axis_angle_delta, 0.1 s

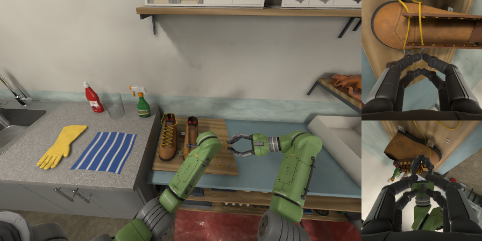R 523 -202 218, 30 81 -50, -83 -4 -56, 13, tips 18 -15 147, 18 15 147, -18 15 146, -18 -15 147. L 586 -91 116, 57 -7 -82, 82 4 57, 1, tips 18 8 147, 18 -8 147, -18 -6 146, -18 6 146. Base. Camera 116 13 727, 74 4 -67, 6 -100 1

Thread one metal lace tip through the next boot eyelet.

right position: 0.0 0.0 0.0; gripper: 1.4; thumb: 0.0 0.1 0.0; index: 0.0 0.0 0.0; middle: 0.0 0.0 0.0; ring: 0.0 0.0 0.0
left position: -0.2 -0.4 0.5; rotation: -0.90 0.21 -0.38 4.0; gripper: 0.0; thumb: 0.0 -0.8 -0.3; index: 0.0 1.1 -0.5; middle: 0.0 0.8 -0.3; ring: 0.0 -0.8 -0.3
base: 0.0 0.0 0.0
